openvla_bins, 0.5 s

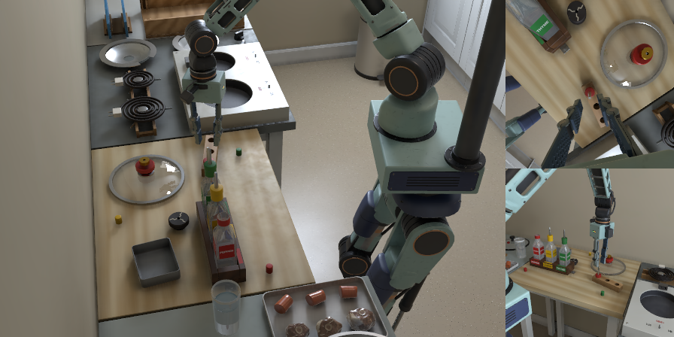R -117 -84 1662, 1 77 63, -98 -11 15, 36. Base. Camera 1972, 0 -77 -64

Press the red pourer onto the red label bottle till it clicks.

129 155 150 128 126 128 66 128 128 128
